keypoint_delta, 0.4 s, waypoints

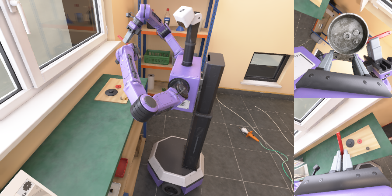R -130 311 1101, -57 82 -7, 34 32 89, 8. L -57 355 1026, 23 25 94, -37 -87 33, 57. Base. Camera 1528, 1 57 82, 100 -2 0

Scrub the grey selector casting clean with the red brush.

R506530512504503507503500489 L500500501503509498496491504 B500500500
